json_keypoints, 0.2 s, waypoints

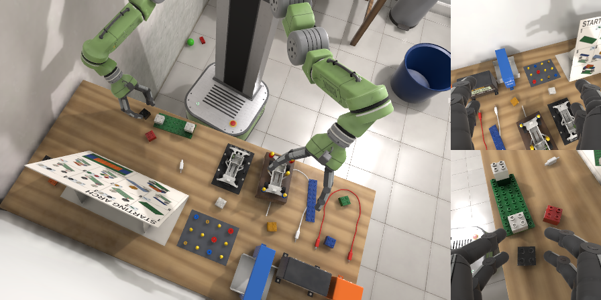R 543 -84 64, 6 63 -78, 100 -10 0, 50, tips 18 -33 147, 18 33 147, -18 33 147, -18 -33 147. L 598 512 362, 69 -12 -72, -18 -98 0, 126, tips 18 74 147, 18 -74 147, -18 -74 147, -18 74 147. Base. Camera 861 418 1088, -31 -14 -94, -52 85 5
{"right": {"points": [536.4, -159.6, 156.9, 508.7, -81.1, 63.8, 578.0, -87.8, 63.5], "thumb": [18.4, -32.9, 146.7], "index": [18.4, 32.7, 146.7], "middle": [-18.4, 33.1, 146.9], "ring": [-18.4, -32.8, 146.7]}, "left": {"points": [515.7, 527.1, 447.7, 585.0, 440.3, 361.7, 610.8, 584.1, 361.5], "thumb": [18.4, 74.0, 146.6], "index": [18.4, -74.0, 146.6], "middle": [-18.4, -74.0, 146.6], "ring": [-18.4, 74.0, 146.6]}, "base": [0.0, 0.0, 0.000]}

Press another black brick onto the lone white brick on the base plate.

{"right": {"points": [536.6, -156.7, 138.0, 509.6, -78.2, 44.7, 577.9, -85.0, 44.6], "thumb": [18.4, -31.4, 146.7], "index": [18.4, 31.3, 146.7], "middle": [-18.4, 31.7, 146.8], "ring": [-18.4, -31.4, 146.7]}, "left": {"points": [516.4, 526.8, 447.5, 585.7, 440.0, 361.5, 611.5, 583.8, 361.2], "index": [18.4, -74.1, 146.5], "middle": [-18.4, -74.1, 146.5], "ring": [-18.4, 74.1, 146.5]}}
